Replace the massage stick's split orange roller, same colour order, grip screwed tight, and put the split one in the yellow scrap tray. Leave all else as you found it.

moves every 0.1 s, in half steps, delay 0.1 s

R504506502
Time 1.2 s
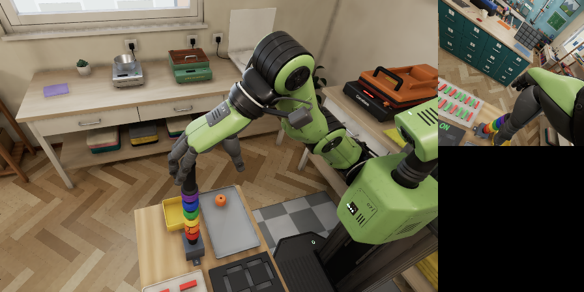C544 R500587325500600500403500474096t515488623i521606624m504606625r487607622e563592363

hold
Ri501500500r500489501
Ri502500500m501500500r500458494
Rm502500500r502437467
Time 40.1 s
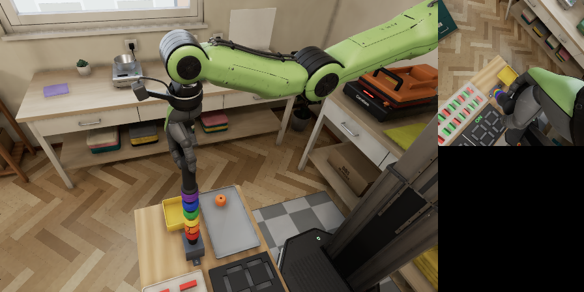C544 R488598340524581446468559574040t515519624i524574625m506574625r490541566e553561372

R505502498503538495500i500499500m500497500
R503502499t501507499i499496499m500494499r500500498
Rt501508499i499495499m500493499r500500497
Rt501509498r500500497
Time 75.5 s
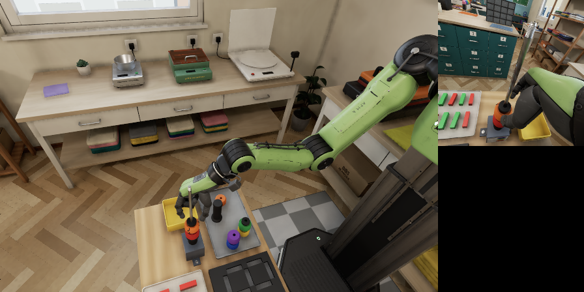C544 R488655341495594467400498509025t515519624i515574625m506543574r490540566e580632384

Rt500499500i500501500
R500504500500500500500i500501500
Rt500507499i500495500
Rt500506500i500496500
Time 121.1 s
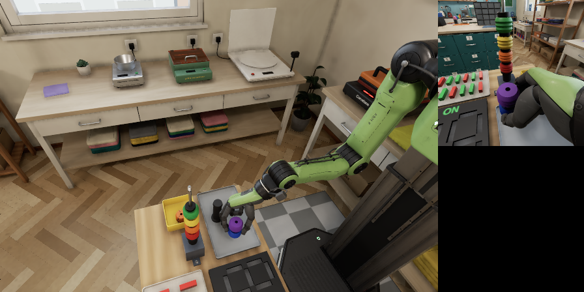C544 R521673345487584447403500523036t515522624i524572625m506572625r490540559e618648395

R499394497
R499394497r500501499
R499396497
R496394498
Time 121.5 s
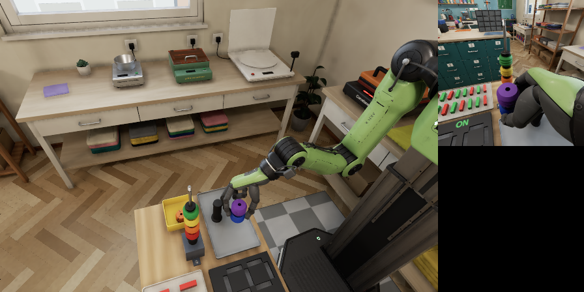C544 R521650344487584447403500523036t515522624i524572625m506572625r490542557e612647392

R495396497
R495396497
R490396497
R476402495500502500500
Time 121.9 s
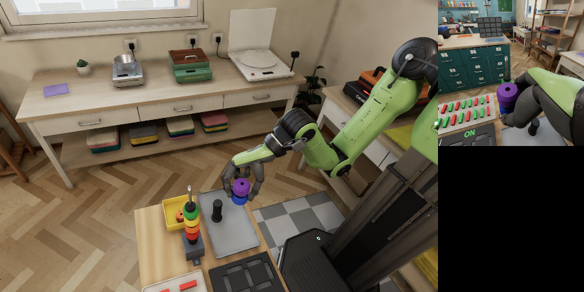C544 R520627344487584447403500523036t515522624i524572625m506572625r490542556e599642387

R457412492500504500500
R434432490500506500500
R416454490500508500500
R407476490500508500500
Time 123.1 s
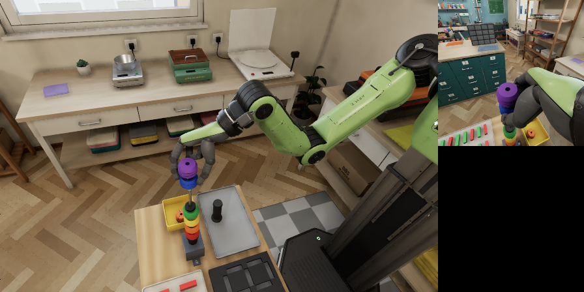C544 R488609340483584448405500531036t515522624i524572625m506572625r490542556e569621380

R502510501499502502500
R502514501496502503500
R503516499
R503516499
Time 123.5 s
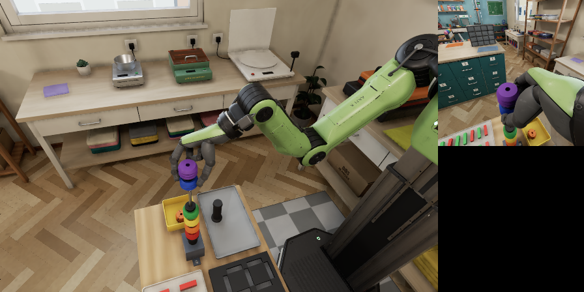C544 R488610340482583447405499532036t515522624i524572625m506572625r490542556e571623381

R501514498
R500514500
R500510500
hold
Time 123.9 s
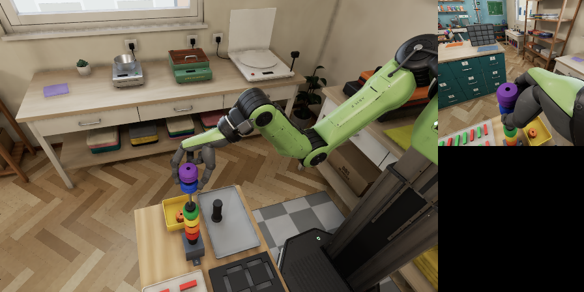C544 R488613340482583447405499532036t515522624i524572625m506572625r490542556e572624381

hold
R500518500
R500534500
R500542500
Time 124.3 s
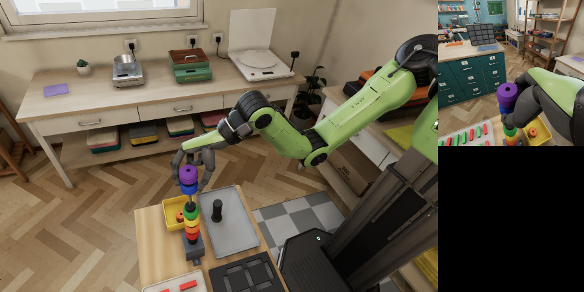C544 R488617340482583447405499532036t515522624i524572625m506572625r490542556e574626382

R500540500
R500540500
R500540500
R500542500
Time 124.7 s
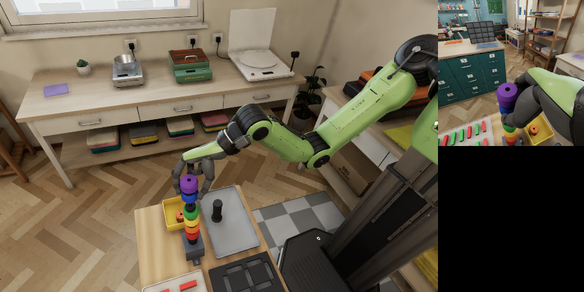C544 R488624340482583447405499532036t515522624i524572625m506572625r490542556e576628383

R500540500
R500530500
R501520498t501511498i500495499m500495499r500501499
R500512500t500504500i500498500m500498500r500501500
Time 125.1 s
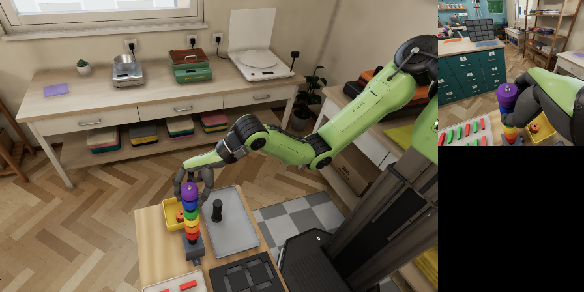C544 R488631340482582447405499532036t515521624i524572625m506572625r490542556e579631384

R500506500t500499500i500501500m500501500r500499500
Rt500498500i500502500m500502500r500499501
Rt500497500i500503500m500503500
Rt500496500i500504500m500504500
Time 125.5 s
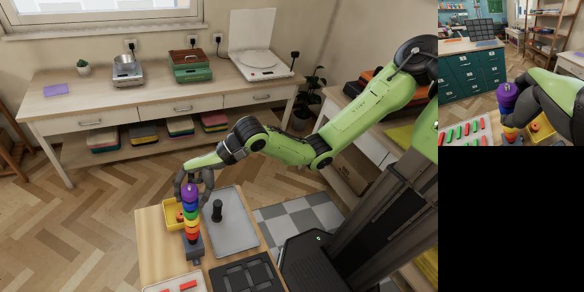C544 R488632340482583447405499532040t516519624i524574625m506574625r490542556e580631385

Rt500495500i500505500m500506500r500499504
Rr500499505
Rr500498506
Rr500499505
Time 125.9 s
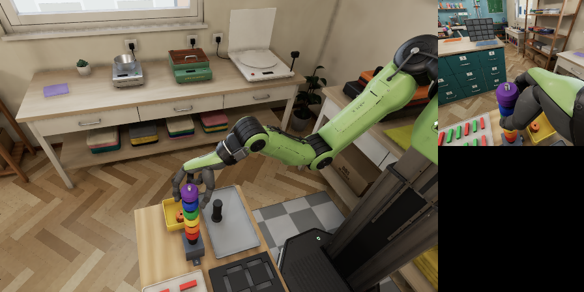C544 R488632340482583447405500532050t516514624i524579625m506580625r490541561e580631385

Rr500500504
Rt499499500
hold
hold
R510496525500506500500
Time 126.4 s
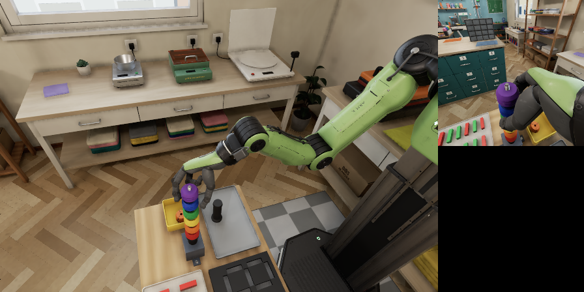C544 R488632340482583447405499532052t515514624i524580625m506580625r490540566e580631385

R520494554500512500500
R531504578500518500500
R540520587500520500500
R544546578500518500500
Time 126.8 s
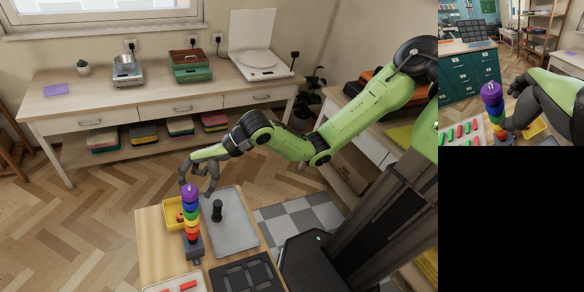C544 R492631350477582448408499539052t515513624i524580625m506580625r490541566e582634392

R543570562500514500500
R540588549500510500500
R540596545500506500500
R539600539
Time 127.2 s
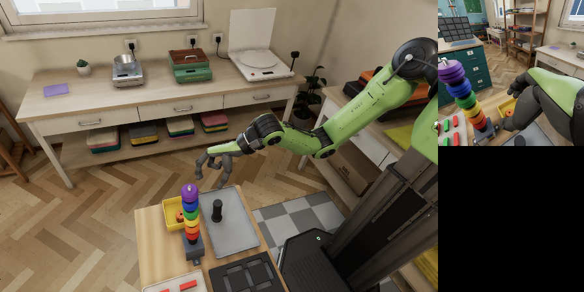C544 R502647366472582451413500549052t515513624i524580625m506580625r490541566e599643410

R534602535
R527606527498500499500
R518606518498498499500
R511590510500496500500
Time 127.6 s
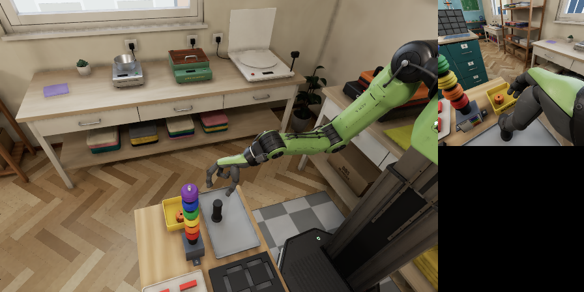C544 R508666373471582450413500550052t515513624i524580625m506580625r490541566e609645417

R505568503500496500500
R500536500
R500514500
hold
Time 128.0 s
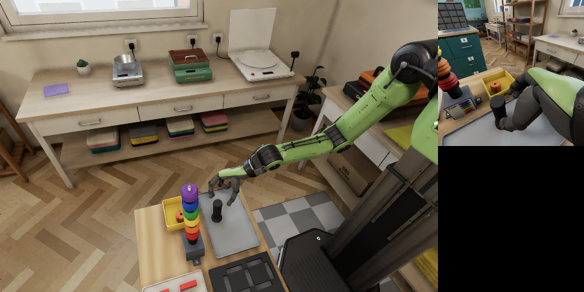C544 R510680374473582449412500548052t515513624i524580625m506580625r490541566e613645417

hold
R497524487500496500500t500503500i499498500m500498500
R492546476500494500500t501508499i499496499m500496499r500500498
R489554472500494500500t500502500i500499500m500499500r500499500
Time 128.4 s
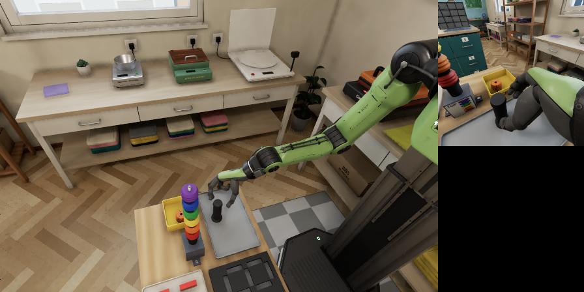C544 R509683373474582449411500546049t515515624i524579625m506579625r490541566e613645416

R490546475500494500500t500506500i500497500m500497500r500500499
R496530485t500503500i500496500m500496500r500500501
R498514495t500504500i500495500m500495500
Rt500503500i500496500m500495500
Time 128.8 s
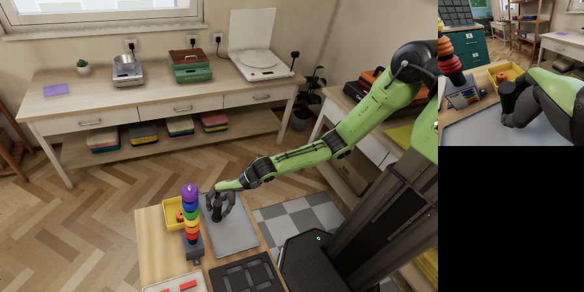C544 R508691369475582448410500543038t515521624i523573625m506574625r490540565e611646410

Rt500503500i500496500m500496500
Rt500503500i500496500m500495500
Rt500503500i500496500m500496500
Rt500503500i500496500m500496500
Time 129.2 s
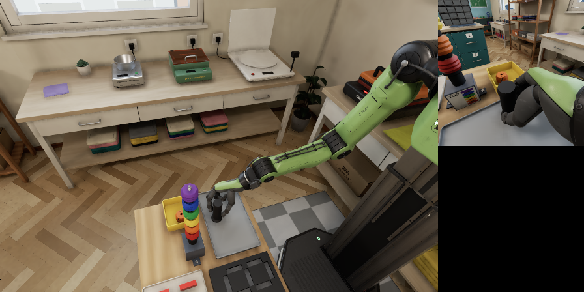C544 R508691369475582448410500543030t515524624i523569625m506569625r490540566e611646410

Rt500504500i500496500m500495500
Rt500499500i500501500
Rt500504499i500499499m500499499
Rt500510498i500496499m500498499r500500498
Rt500512497m500497498r500500497
R501498498t501510498r500500497
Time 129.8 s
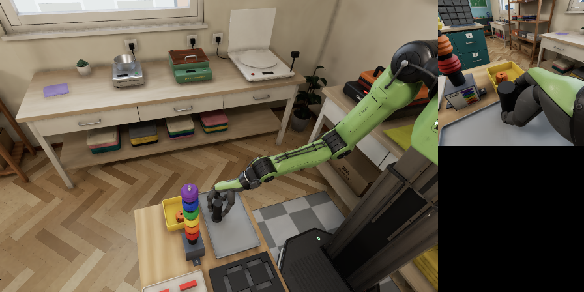C544 R508691369475582448410500543026t515525624i524567625m506566625r490540565e611646410

R501480498i499494499m500495498r500500497
R499458497500502500500t501509498r500500497
R499430497t501510498r500500497
R501408498500504500500t501511497m499494498r500501497
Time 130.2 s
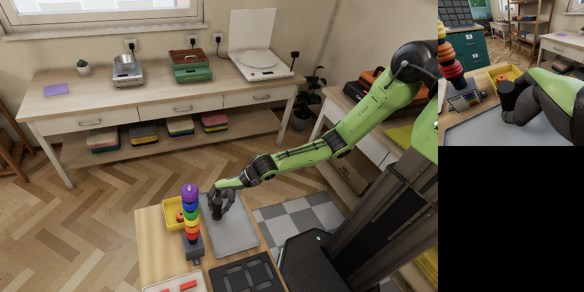C544 R507685369475582449410500544025t515526624i524567625m507566625r490540561e611646412

R501398498500506500500t502513497i499493498r500501497
R502396496500506500500t502514497m500493498
R500394496500506500500r500501498
R501394494500506500500m500494498
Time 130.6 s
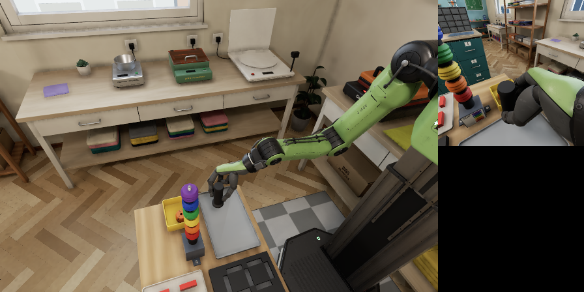C544 R508665369473582450412500547025t515527624i524566625m506566625r490541557e608645413

R499396493500506500500r500501499
R497396492500506500500
R495394491500504500500
R495396491500504500500
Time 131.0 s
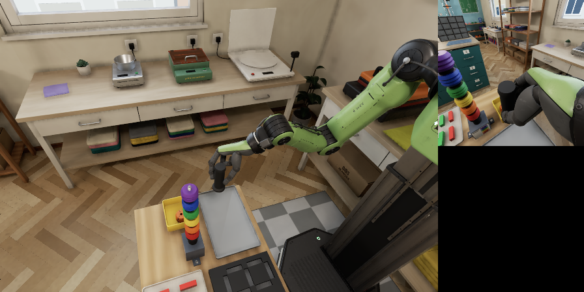C544 R507642369470582451414500552025t515527624i524566625m506566625r490543556e599642411

R496396489
R494396486
R484402474500496500500
R473412460500492500500
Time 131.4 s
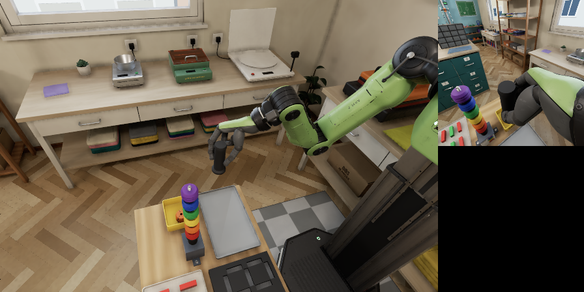C544 R506618367469582452415500553025t515527624i524566625m506566625r490543556e584636404

R460432442500486500500
R451454429500480500500
R445478422500478500500
R445494422500480500500
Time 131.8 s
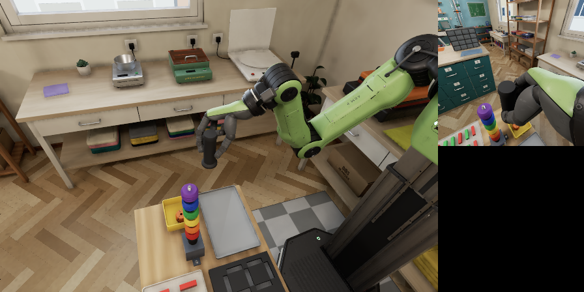C544 R498603355475582449410500545025t515527624i524566625m506566625r490543556e571625390

R456508436499486502500
R469514454499490502500
R485512477
R495504493
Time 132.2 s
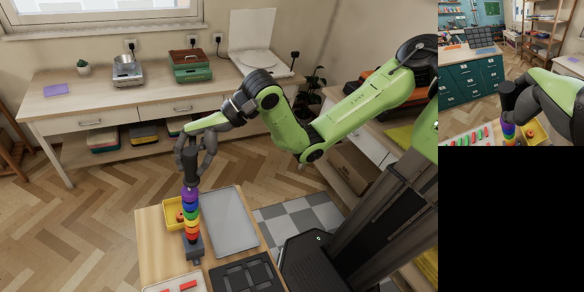C544 R489603341481582446406500534025t515527624i524566625m506566625r490543556e568620380

R500502500
hold
R500504500
R500508500500500500500
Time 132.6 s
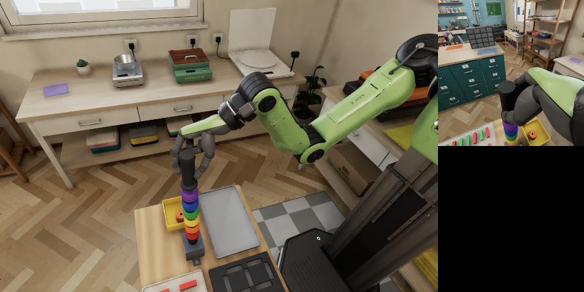C544 R488604340481582446406500533025t515527624i524566625m506566625r490543556e568619380

R502514501
R502516501
R502514501
R500512500
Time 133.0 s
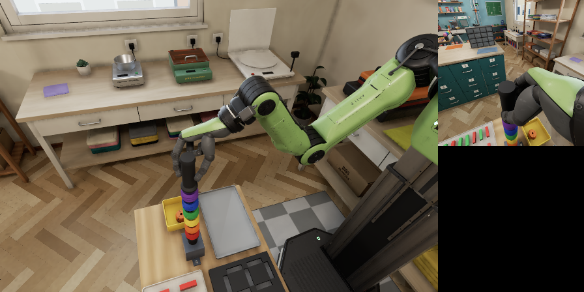C544 R488606340481582446406500533025t515527624i524566625m506566625r490543556e569621380

R500510500
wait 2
R500504500t502510498i499494499m500496499
Rt500503499i500498499m500499499
Rt500499500i500501500m500501500
Rt500498500i500502500m500502500
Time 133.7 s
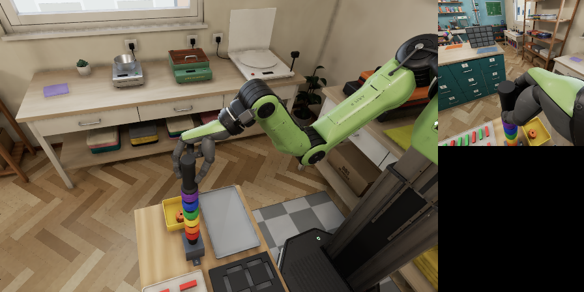C544 R488607340481582446406500533026t516526624i524567625m506566625r490543556e570622381

Rt500497500i500503500m500503500
Rt500496500i500504500m500504500
Rt500490500i500510500m500511500r500499504
Rr500499505
Rr500499505
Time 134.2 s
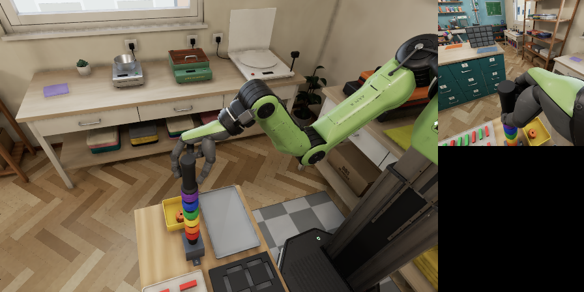C544 R488608340481582446406500533038t515520624i524573625m506573625r490542557e570622381

Rr500499505
Rr500499505
hold
hold
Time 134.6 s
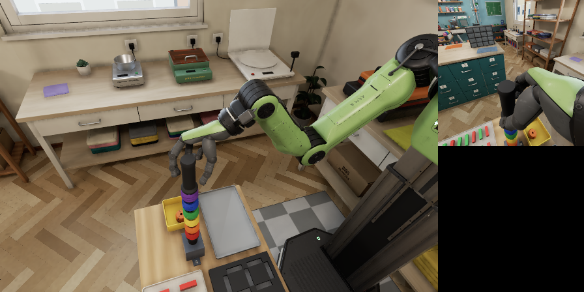C544 R488608340481582446406500533050t515514624i524579625m506579625r490540565e570622381

hold
R500498500
R500488500e496480498
R500472500e496464498
R501458498e495452497
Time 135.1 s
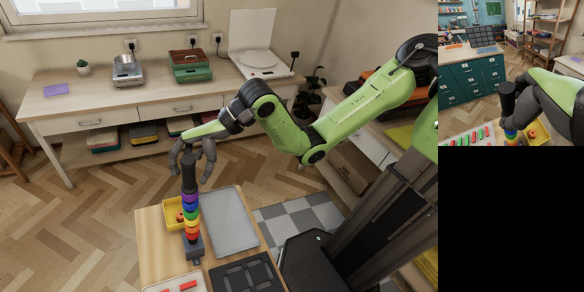C544 R488606340481582446406500533050t515514624i524579625m506579625r490540566e570620381

R501450498e491448496
R500454500e493450496
R500458500e495452497
R500462500e496454498
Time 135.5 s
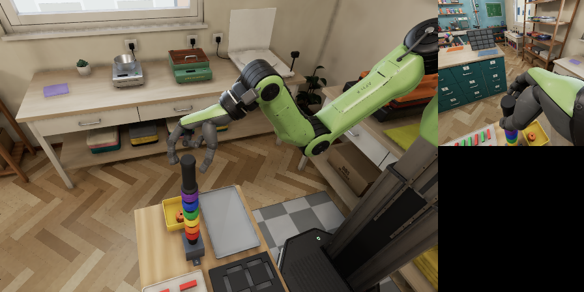C544 R488596340481582446406500533050t515514624i524579625m506579625r490540566e569611380

R500460500e496454498
R500462500e496454498
R500462500e496454498
R500464500e496454498
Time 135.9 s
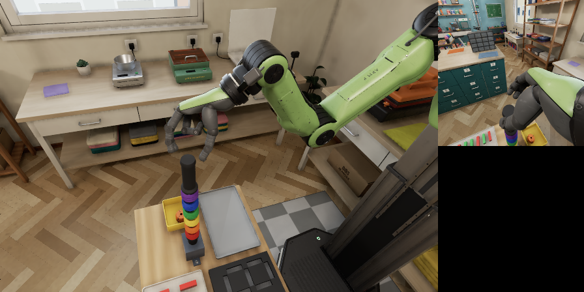C544 R488587340481582446406500533050t515514624i524579625m506579625r490540566e569602380

R500470500e500458500
R500484500e502470501
hold
hold
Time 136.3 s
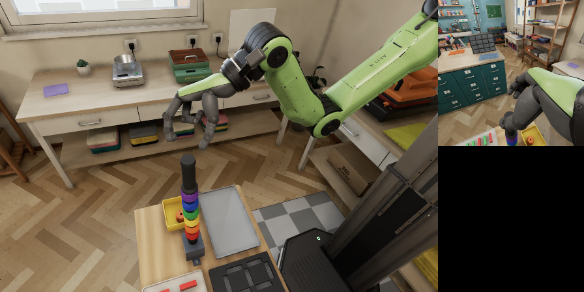C544 R488580340481582446406500533050t515514624i524579625m506579625r490540566e570594381

R500502500
hold
hold
R500498496527474504500t500494500i499507500m500506500
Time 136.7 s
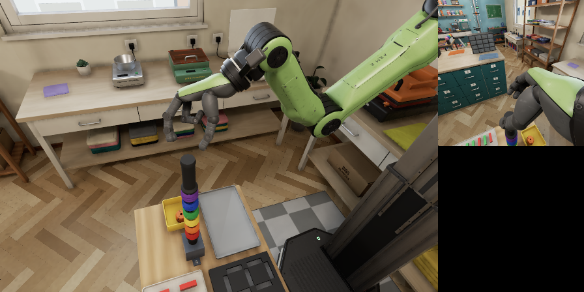C544 R488580340481582446406500533050t515514624i524579625m506579625r490540566e570594381

R498498490554448509500
R495500487569432505500i500505500m500505500
R495504487572424498500
R495504487572418489500
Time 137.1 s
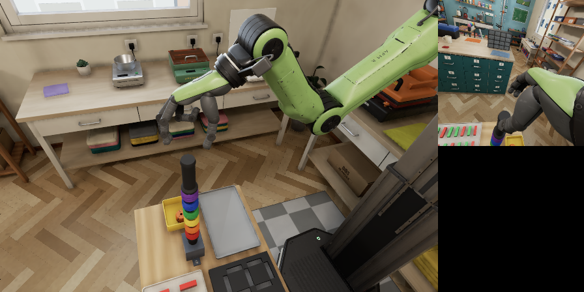C544 R488581340493597477401491492062t515508624i524585625m506585625r490540566e564585375

R497506487568416480500
R497506487562412475500
R499506488554410471500
R501508489545414473500
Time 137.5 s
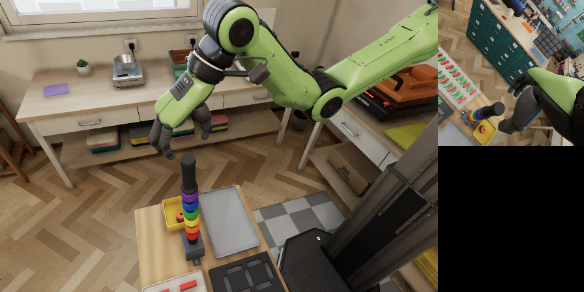C544 R488581339507598521420518442062t515508624i524585625m506585625r490540566e557571370

R502508492537418476500
R505512494531414478500
R509514495526404479500
R510522498522396482500
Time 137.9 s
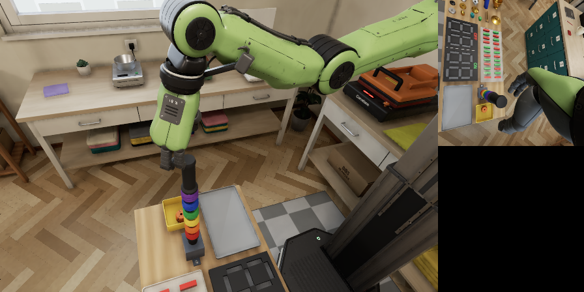C544 R488582339500585552474550417062t515508624i524585625m506585625r490540566e553550364

R509530500516392486500
R510540503508392488500
R508548506505390489500
R506546510502390492500t500505500i500495500m500495500
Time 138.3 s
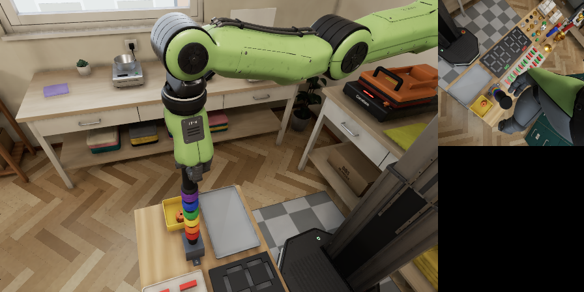C544 R489589339463581546550559437062t515508624i524585625m506585625r490540566e554549362

R505542509499390493500
R502532510498396490500i500499500m500499500
R500518509501408485500t500508500i500497500m500497500r500500499
R497508505501436485500t500504500i500495500m500495500r500500501
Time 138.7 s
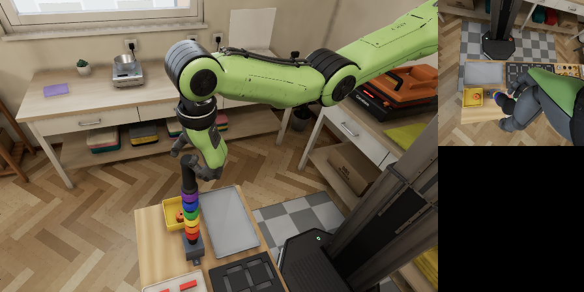C544 R489596339447584508584554492054t515513624i524582625m506582625r490540566e555558364

R497506501502470492500t500504500r500500501
R500504500501492498500t500503500i500495500m500495500
R500504500t499504500i500495500m500495500
Ri500495500m500495500
